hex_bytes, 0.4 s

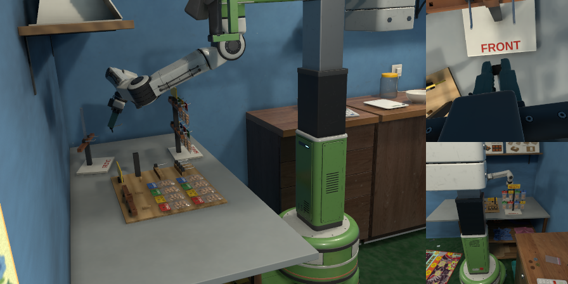R -499 457 1874, -44 90 -9, -14 3 99, 13. Base. Camera 1459, -2 29 96, 100 6 0

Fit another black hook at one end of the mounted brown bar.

B06B999957AB8BC875EA9800800800
